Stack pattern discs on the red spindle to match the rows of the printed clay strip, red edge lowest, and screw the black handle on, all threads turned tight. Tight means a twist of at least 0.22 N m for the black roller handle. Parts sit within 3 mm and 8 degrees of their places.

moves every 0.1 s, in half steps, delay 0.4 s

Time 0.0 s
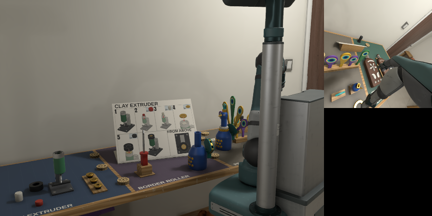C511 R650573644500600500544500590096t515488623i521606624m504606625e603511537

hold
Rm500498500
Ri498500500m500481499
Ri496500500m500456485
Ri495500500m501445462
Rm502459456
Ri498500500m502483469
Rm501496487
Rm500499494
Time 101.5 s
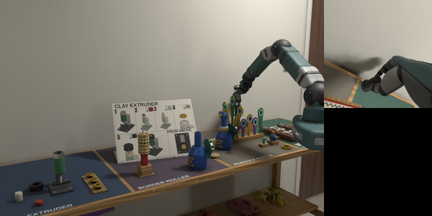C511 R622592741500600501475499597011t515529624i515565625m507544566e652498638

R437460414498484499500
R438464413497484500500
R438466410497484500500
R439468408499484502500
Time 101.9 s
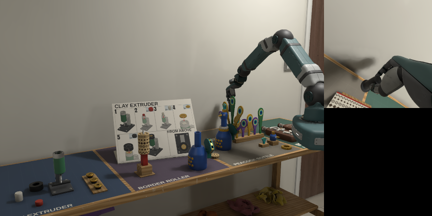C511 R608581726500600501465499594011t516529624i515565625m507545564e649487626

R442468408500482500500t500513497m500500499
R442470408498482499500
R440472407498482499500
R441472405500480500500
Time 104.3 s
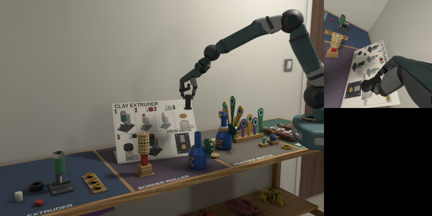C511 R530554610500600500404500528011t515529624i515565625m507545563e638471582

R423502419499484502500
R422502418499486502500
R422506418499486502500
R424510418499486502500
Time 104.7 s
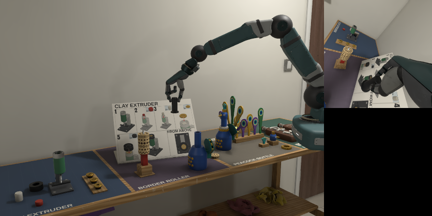C511 R513554593501600500401501515011t515529624i515565625m507545563e625477579

R430516420500486503500
R437526427500488503500
R452528441499492502500
R471524463499496502500
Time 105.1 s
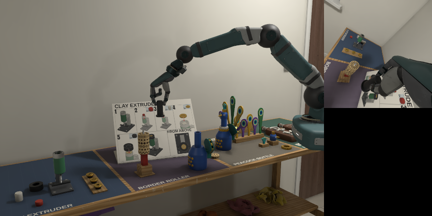C511 R496555576501600500400501504011t515529624i515565625m507545563e612487575

R485514481
R494506491500498500500
R498504496
hold
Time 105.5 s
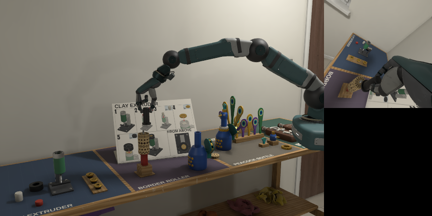C511 R482560561500600500400500496011t515529624i515565625m507545563e599501569

R500498500499500502500
R500498500
hold
hold
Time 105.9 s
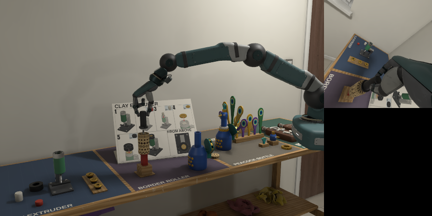C511 R480562558501600500400501494011t515529624i515565625m507545563e597505568

hold
hold
R501504498
R502508497
R501510498
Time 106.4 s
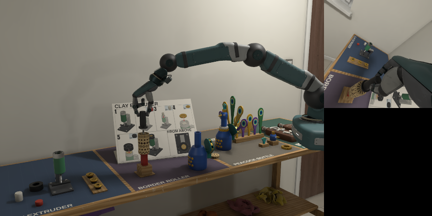C511 R480562558500600500400500494011t515529624i515565625m507545563e597505568

R500508500
R500510500
R500510500
R500510500
R500510500
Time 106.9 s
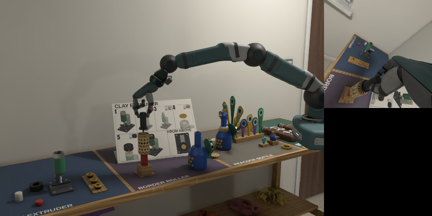C511 R480564557500600500400500494011t515529624i515565625m507545563e597504568

R499508502
R499506502
hold
hold
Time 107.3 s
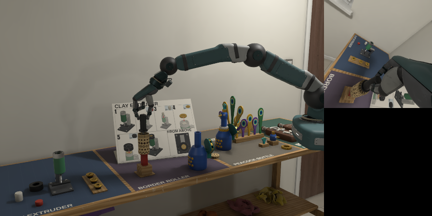C511 R480566557500600500400500494011t515529624i515565625m507545563e597505568

Rm500500501
Rt500500499i500500499m500500502
Rt500495500i500505500m500500503
Rt496496500i504504500
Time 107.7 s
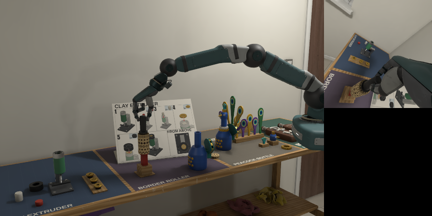C511 R480567557500600500400500494011t515529624i515565625m507545563e597505568

Rt490499500i510500500m500500502
Rt485504500i514495500m500500502
Rt486507500i512493500
Rt494509500i506492500m500500502
Rt504512499i498490498
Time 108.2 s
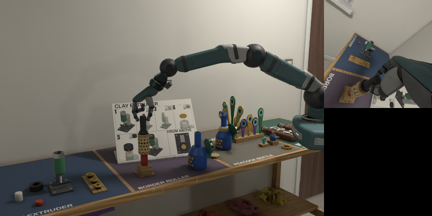C511 R480567557500600500400500494017t513525624i517569625m507545566e597505568

Rt510514499i493486497
Rt512509500i493489497
Rt512508500i494490497
Rt512508499m500500501
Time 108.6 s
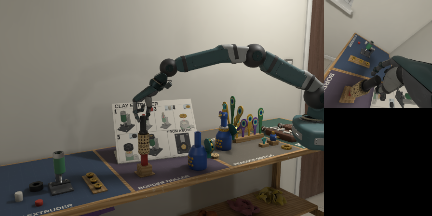C511 R480567557500600500400500494005t499532624i531561625m507545568e597505568

Rt512509498i494490496
Rt513510497i494490495
Rt513511496i493490495
Rt513513496i494489495
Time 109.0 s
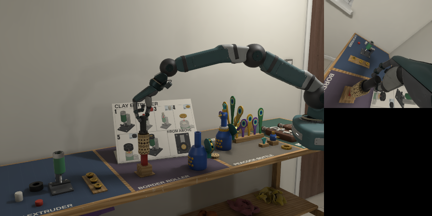C511 R480567557500600500400500494004t502533625i527559626m507545568e597505568

Rt512514495i495488495
Ri497487496
Rt504500500i497501500
Rt502498500i498503500
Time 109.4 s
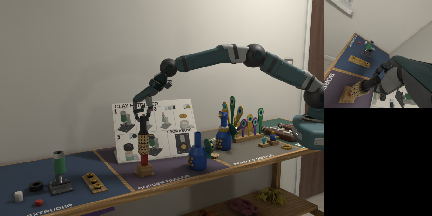C511 R480567557500600500400500494009t508530625i521563626m507545569e597505568

Rt501496500i499505500
Rt499497500i502503500
Rt493499500i508501500
Rt487503500i513497500
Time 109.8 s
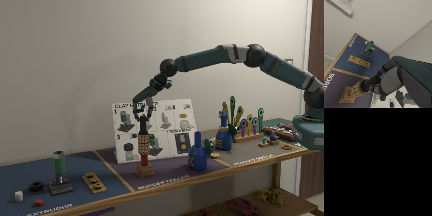C511 R480567557500600500400500494013t514527625i515565626m507545569e597505568

Rt485507500i513493500
Rt490509499i508492499
Rt500511499i501491498
Rt509513499i495488497
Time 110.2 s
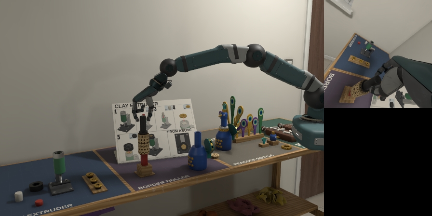C511 R480567557500600500400500494017t510524625i520568626m507545569e597505568

Rt511513498i493487496
Rt512508499i494490497
Ri494490497
Rt513508498i494490496
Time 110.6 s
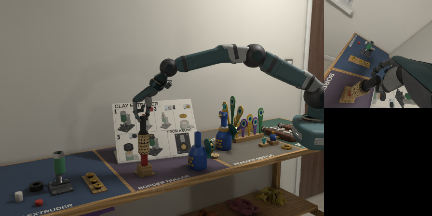C511 R480567557500600500400500494003t500534624i530559624m507545569e597505568

Ri493490496
Rt513511497
Rt513512496i494489495
Rt513514496i495489496
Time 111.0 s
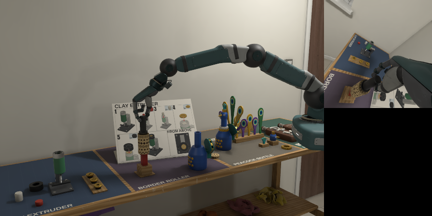C511 R480567557500600500400500494004t503533625i527560625m507545569e597505568

Ri495488495
Rt510516495i498487496
Rt503499499i497502500
Rt501496499i499505500
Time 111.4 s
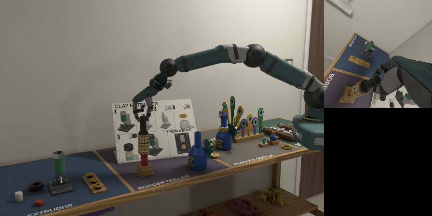C511 R480567557500600500400500494010t509529625i521563625m507545569e597505568

Ri500505500
Rt495498500i505503500
Rt489502500i511499500
Rt485506500i514494500
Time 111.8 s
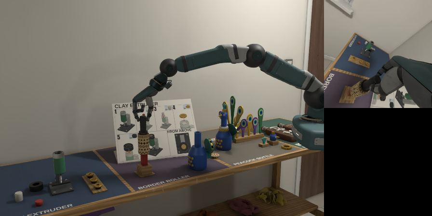C511 R480567557500600500400500494013t515527625i515565626m507545569e597505568

Rt488508500i512493500
Rt496509500i504491499
Rt505512499i496488497
Rt510514498i492486496
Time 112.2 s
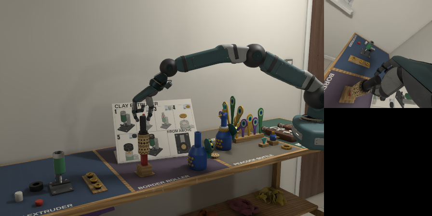C511 R480567557500600500400500494016t507525624i523568626m507545569e597505568

Rt512509499i494490497
hold
Rt512508499i494490496
Rt512509498
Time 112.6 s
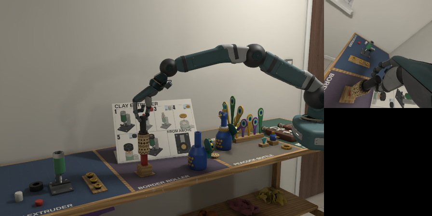C511 R480567557500600500400500494002t501535624i529559625m507545569e597505568

Rt513510497i493490495
R500502503t514511496i494490495
Ri494489496
Rt512514496i495488496
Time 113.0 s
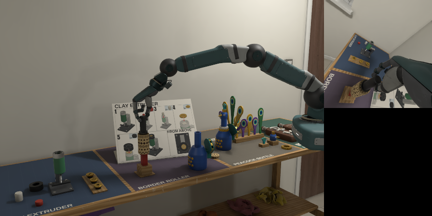C511 R480567557500600500400500494005t503533625i526560625m507545569e597505568

Rt510515496
R500500500t504500500i497501500
Rt501497499i499503500
Rt501496499i500505500
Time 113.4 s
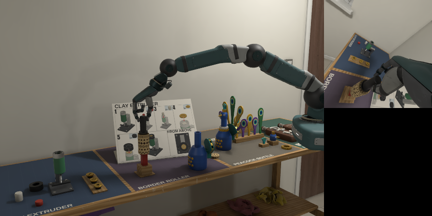C511 R480567557500600500400500494011t510529625i519564625m507545569e597505568

Rt498497500i503503500
Rt491500500i508500500
Rt486504500i513496500
Rt486508500i513493500
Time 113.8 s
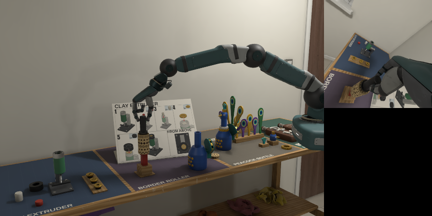C511 R480567557500600500400500494015t514526624i515567625m507545569e597505568

Rt492509500i507492500
Rt502511499i500490498
Rt509513498i494487496
Rt511513498i493487496
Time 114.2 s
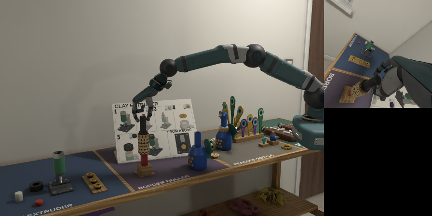C511 R480567557500600500400500494014t504526624i526566626m507545569e597505568

Rt511507500i494490497
Rt512507499
Rt512508498i494491496
Rt513509497i493491495
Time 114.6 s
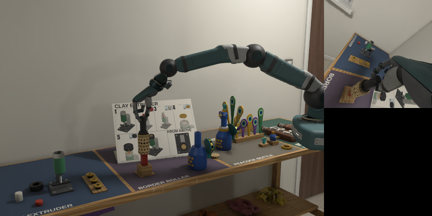C511 R480567557500600500400500494000t501536624i529558625m507545569e597505568

Rt513510497i493490495
Rt513512496i494489495
Rt512514496i495488496
Rt511515496i496487496
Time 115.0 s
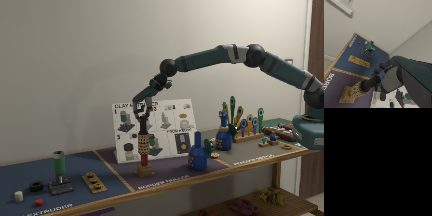C511 R480567557500600500400500494005t503533624i526560626m507545569e597505568

Ri498487496
Rt503499500i498502500
Rt501496499i499505500
Rt499496499i501505500
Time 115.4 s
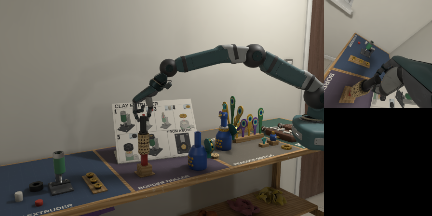C511 R480567557500600500400500494011t511529625i518564625m507545569e597505568

Rt494498500i506502500
Rt488502500i512498500
Rt485507500i514494500
Rt489508500i510492500
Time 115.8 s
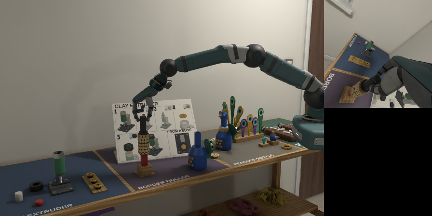C511 R480567557500600500400500494015t515526624i515567626m507545569e597505568

Rt498510500i503491499
Rt507512499i495488497
Rt511514498i492486496
Rt512508499i494490497
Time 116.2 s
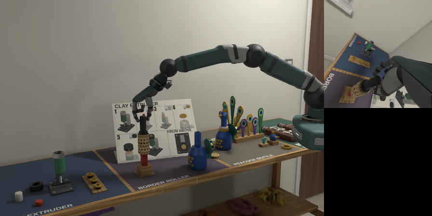C511 R480567557500600500400500494012t501528625i529565626m507545569e597505568

hold
Rt513508499i495490496
Rt512509497i493490495
Rt513510497i493490495
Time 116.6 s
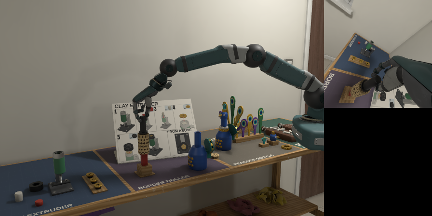C511 R480567557500600500400500494001t501535624i528559625m507545569e597505568

Rt513512496i493489495
Rt513513496i495489496
Ri496488496
Rt510516495i498487496
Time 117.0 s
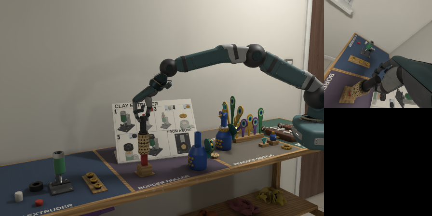C511 R480567557500600500400500494007t505531625i525561625m507545569e597505568

Rt503500500i497502500
Rt501497500i498505500
Rt500496500i500505500
Rt496498499i504503499
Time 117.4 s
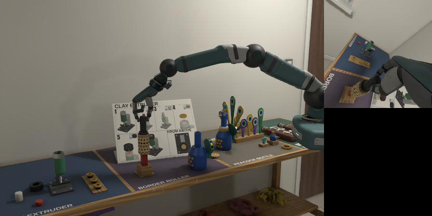C511 R480567557500600500400500494011t513528625i517564625m507545569e597505568

Rt490501500i510499500
Rt486505500i514495500
Rt487507500i512493500
Rt494509499i505492499
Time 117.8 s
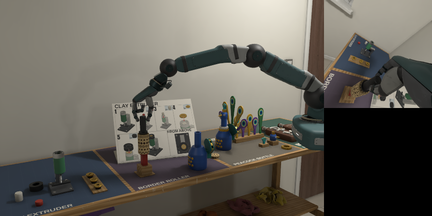C511 R480567557500600500400500494017t514525625i515568626m507545569e597505568

Rt504511499i498489498
Rt510514499i493486497
Rt513509499
Ri494490497
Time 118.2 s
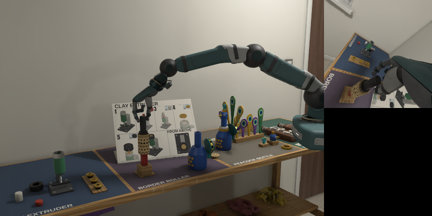C511 R480567557500600500400500494010t499529625i531563625m507545569e597505568

Ri494491496
Rt512509498
Rt513510497i494490495
Rt513511496i494490495
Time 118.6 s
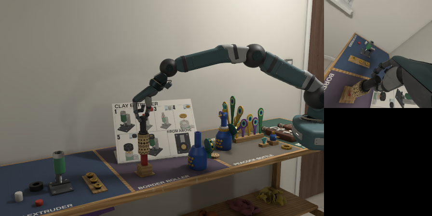C511 R480567557500600500400500494003t502534625i528559626m507545569e597505568

Rt513512496i494489495
Rt512514496i495488496
Ri496487496
Rt504500500i495501500
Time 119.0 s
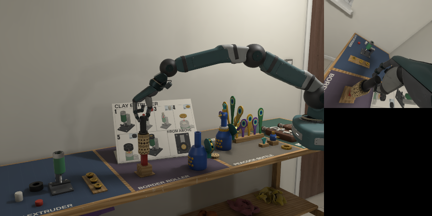C511 R480567557500600500400500494007t506531625i524561625m507545569e597505568

Rt502498500i497503500
Rt501496499i499505500
Rt499497499i502504499
Rt493499500i507501500
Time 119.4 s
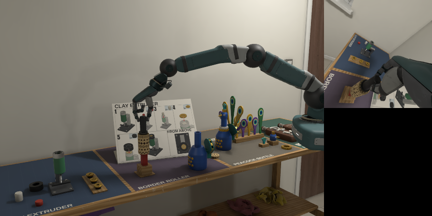C511 R480567557500600500400500494011t513528625i517564625m507545569e597505568

Rt487503500i512497500
Rt486507500i514493500
Rt491509500i509492500
Rt500510500i501491499
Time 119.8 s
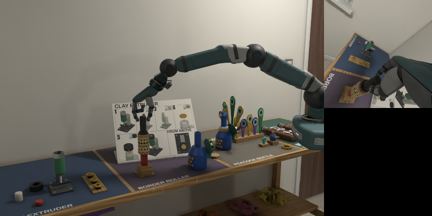C511 R480567557500600500400500494018t513524624i516569625m507545569e597505568

Rt508513499i494488497
Rt511514498i493486496
Rt512508499i494490497
hold
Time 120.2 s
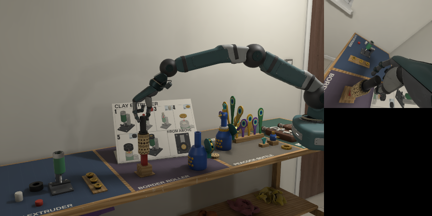C511 R480567557500600500400500494007t499531625i531562625m507545569e597505568

Rt512508498i494490496
Rt512510497i494490495
Rt513511496i494490495
Rt513512496i494489495
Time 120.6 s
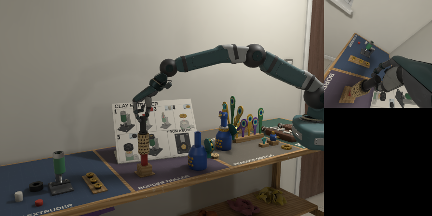C511 R480567557500600500400500494003t502534625i528559626m507545569e597505568

R502500501t513513496i495489496
Ri495488496
Rt510516496
Rt503499500i497502500
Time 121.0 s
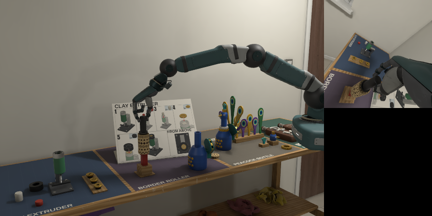C511 R480567557500600500400500494008t506530624i523562625m507545569e597505568

Rt501496499i499505500
Ri501505500
Rt495498500i505503500
Rt489502500i511499500
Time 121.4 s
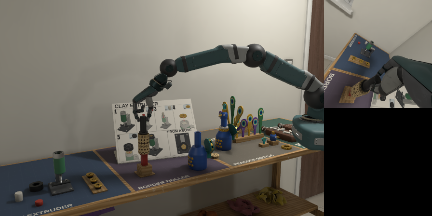C511 R480567557500600500400500494012t515528625i515564625m507545569e597505568

Rt485506500i514494500
Rt487508500i511493500
Rt496509500i504491499
Rt505512499i496489498
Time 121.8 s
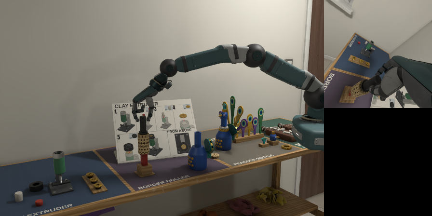C511 R480567557500600500400500494018t512524624i518569625m507545569e597505568

Rt511514498i493486496
Rt513509499i494490497
hold
Ri494490496
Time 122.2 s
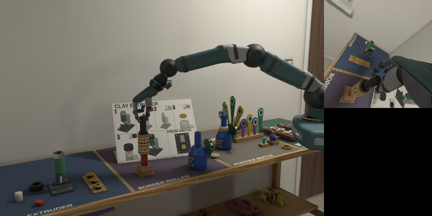C511 R480567557500600500400500494004t499533625i530560625m507545569e597505568

Rt512509498i494490496
Rt513510497i493490495
Rt514511496i494489495
Ri494488495
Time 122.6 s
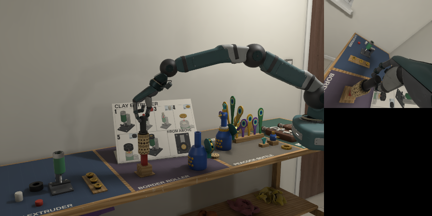C511 R480567557500600500400500494004t503534625i528560626m507545569e597505568

Rt512514496i495487496
Ri497487496
Rt503500499i497501500
Rt501497499i499503500
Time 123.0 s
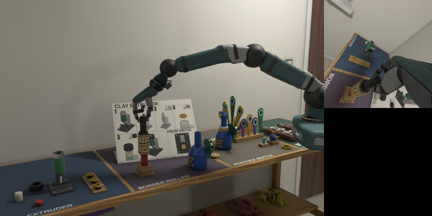C511 R480568557500600500400500494009t508529625i522563625m507545569e597505568

Rt501496499i500505500
Rt498498500i503503500
Rt491500500i508501500
Rt486504500i513496500
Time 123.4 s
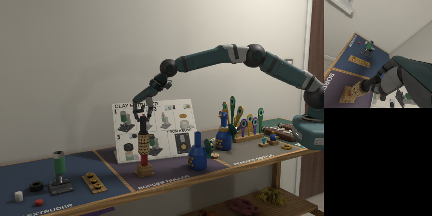C511 R480568557500600500400500494013t514527625i515565626m507545569e597505568

Rt486507500i513493500
Rt492508500i507492499
Rt501511499i499490498
Rt510514499i494487497
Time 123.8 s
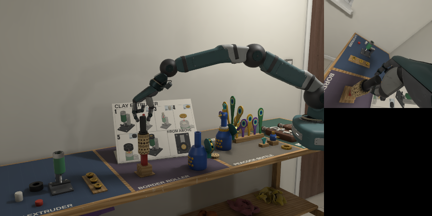C511 R480567557500600500400500494017t509525624i521568626m507545569e597505568

Rt511514498i493487496
Rt512507499i495491497
Rt512507499i495491497
Rt512507498i494491496
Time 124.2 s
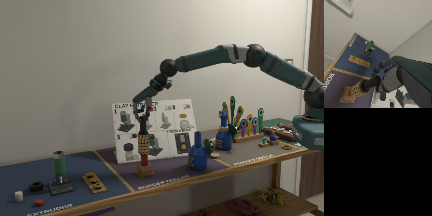C511 R480567557500600500400500494002t500535624i529558625m507545569e597505568

Rt512509498i493491496
Rt513511497i493490495
Rt513512496i494489495
Rt512514496i495488496
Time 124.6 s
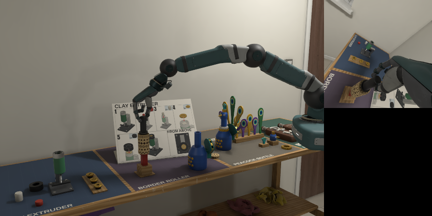C511 R480567557500600500400500494004t503533624i527559625m507545569e597505568

Rt511515496
Rt509516495i498487496
Rt503499499i498502499
Rt501496499i499505499
